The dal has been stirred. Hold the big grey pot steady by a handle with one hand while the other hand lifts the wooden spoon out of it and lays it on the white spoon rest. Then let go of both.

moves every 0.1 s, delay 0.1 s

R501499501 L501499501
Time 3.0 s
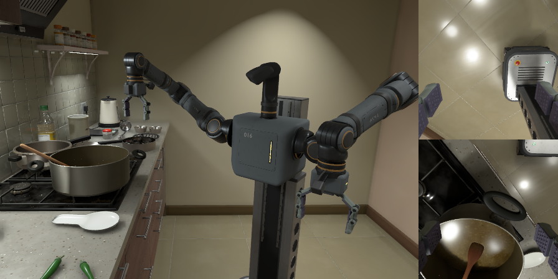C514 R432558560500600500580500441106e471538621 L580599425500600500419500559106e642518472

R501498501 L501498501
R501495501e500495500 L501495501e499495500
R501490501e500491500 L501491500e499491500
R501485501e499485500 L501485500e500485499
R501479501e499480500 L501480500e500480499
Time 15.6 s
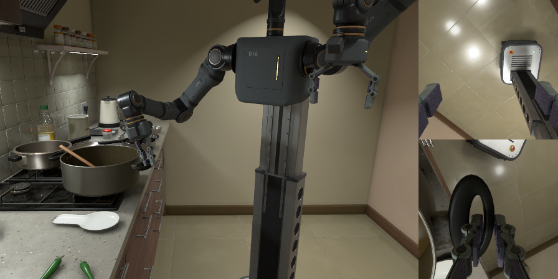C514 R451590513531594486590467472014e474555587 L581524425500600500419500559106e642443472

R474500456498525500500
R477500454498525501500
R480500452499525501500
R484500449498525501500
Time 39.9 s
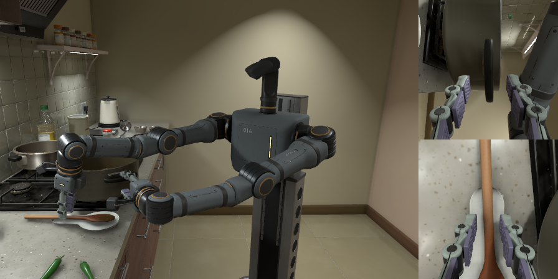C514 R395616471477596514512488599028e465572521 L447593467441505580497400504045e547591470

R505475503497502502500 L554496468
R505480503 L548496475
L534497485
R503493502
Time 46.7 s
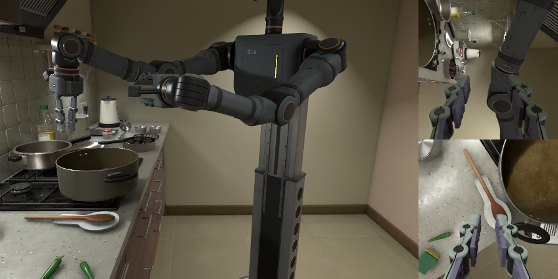C514 R402550472489599507561502579018e465513524 L464520457441505581497400504045e555531468

R514520502493526495500
R514520502493526495500
R514519502493526495500
R514519502494526494500
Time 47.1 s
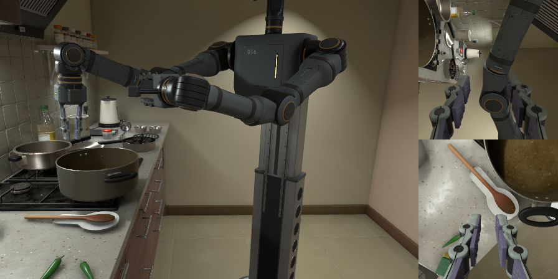C514 R405557472495600502580503560018e465519527 L464520457441505581497400504045e555531468

R514519503494526494500
R515519503494525494500
R515518503494525494500
R516518503494525494500
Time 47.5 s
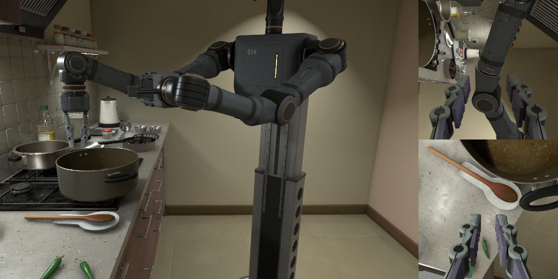C514 R409563472501600496593501536018e466526530 L464520457441505581497400504045e555531468

R516517504495526494500
R517516504495526494500
R517515505495526494500
R518515505495526493500
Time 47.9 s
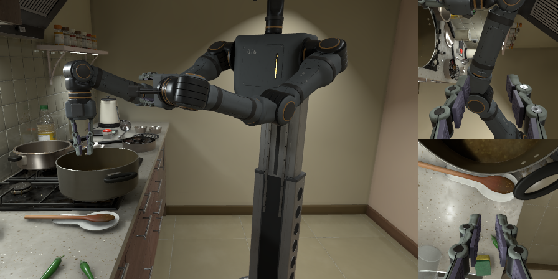C514 R413568473505599490599496510018e467533535 L464520457441505581497400504045e555531468

R518514506495526493500
R519513507496526493500
R520512507497526493500
R521511508497526492500
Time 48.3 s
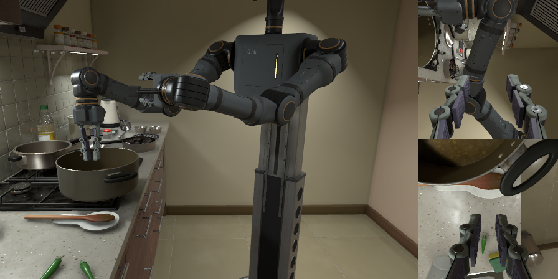C514 R418573475508598483598489483018e469540541 L464520457441505581497400504045e555531468

R522510508497525492500
R523509509498525491500
R524507510499525491500
R525506511499526490500
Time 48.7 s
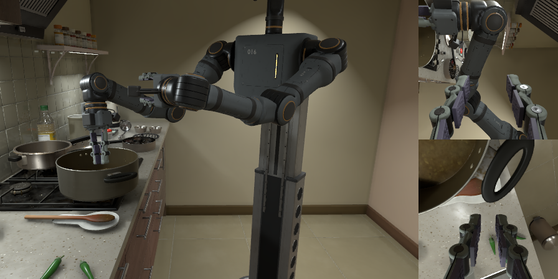C514 R424576477511597478589481458018e471546547 L464520457441505581497400504045e555531468

R526505512500525490500
R527504512501525490500
R526503512503524490500
R524502511504521491500
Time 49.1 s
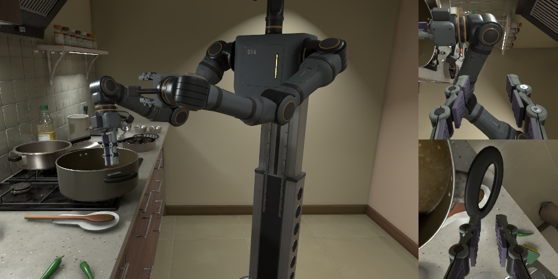C514 R432578481514596475572473436018e473551554 L464520457441505581497400504045e555531468

R518500508503515493500
hold
hold
R503499501
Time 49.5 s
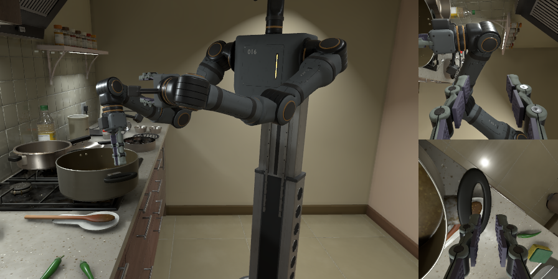C514 R436578483517596476561471427018e475553556 L464520457441505581497400504045e555531468

hold
hold
L503499501
hold
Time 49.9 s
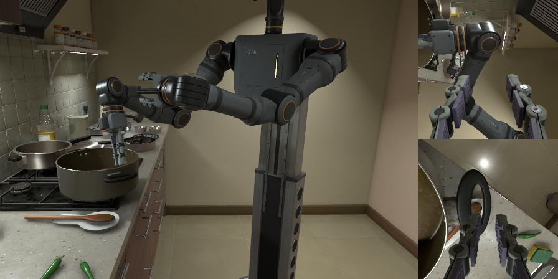C514 R436578483517596476561470427018e475553556 L464520457441505581497400504045e555531468

R501498500
R501498499
hold
hold
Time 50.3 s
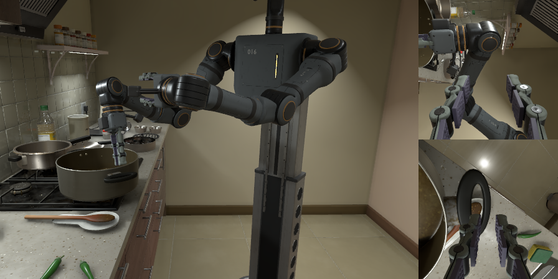C514 R436578483517596476561470427018e474553556 L464520457441505581497400504045e555531468

hold
hold
R504511498
R506523496
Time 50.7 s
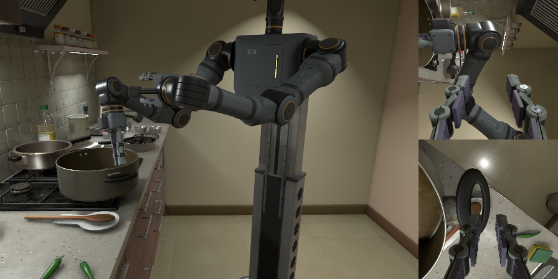C514 R436578482517596476561470427018e475553556 L464520457441505581497400504045e555531468

R507530495
R507529495
R506523495500501501500
R505518496
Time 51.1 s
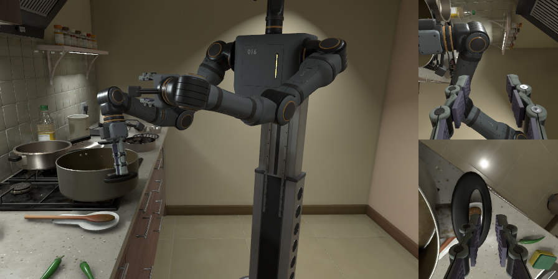C514 R437587481517596476561470427018e478555555 L464520457441505581497400504045e555531468

R504511498
hold
hold
hold
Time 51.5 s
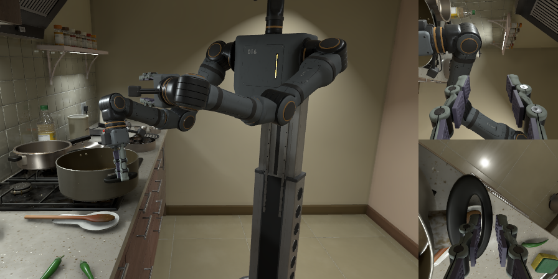C514 R438590480516596476561471426018e479556555 L464520457441505581497400504045e555531468

hold
R501499500500500500482
hold
hold
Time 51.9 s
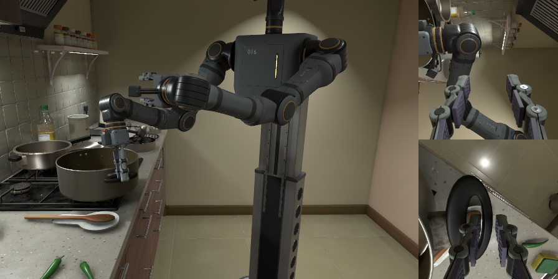C514 R438590480516596476561471426018e479556555 L464520457441505581497400504045e555531468

hold
hold
hold
hold
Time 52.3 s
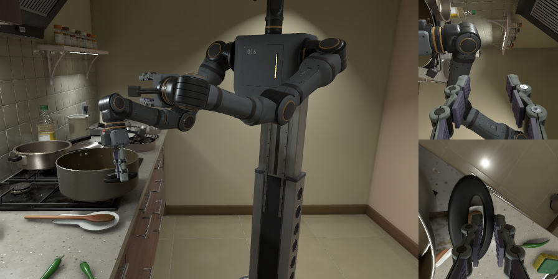C514 R438591480516596476560471426013e479556555 L464520457441505581497400504045e555531468

hold
R506498509499493500500
R510498518499488500500
R514498531499481500500
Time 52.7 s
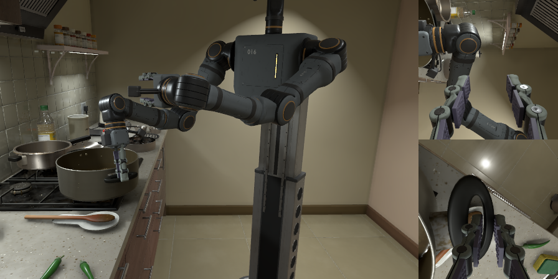C514 R439591481517596477563471428013e480556556 L464520457441505581497400504045e555531468

R515498540500477500500
R514498546500475500500
R513498549500474500500 L501498504500500500500
R512498549500473500500
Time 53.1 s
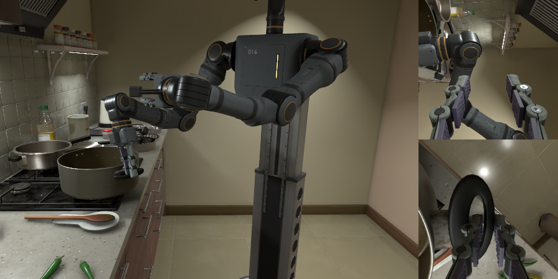C514 R444591493522596481577471443014e479558567 L464520457441505581497400504045e555531468

R511498548499473500500
R510498547499473500500
R509498547499472499500
R507498547499472499500
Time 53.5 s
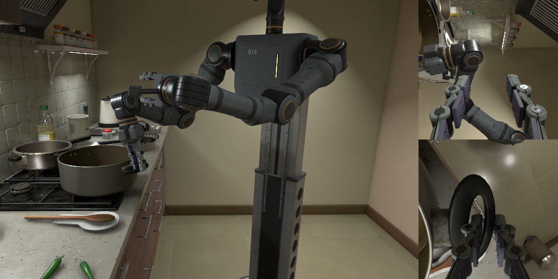C514 R447591507525596488589473463014e477557580 L464519457441505581497400504045e555530468

R505497548499471498500
R503497548499471498500
R500497548499471498500
R498498547499471498500
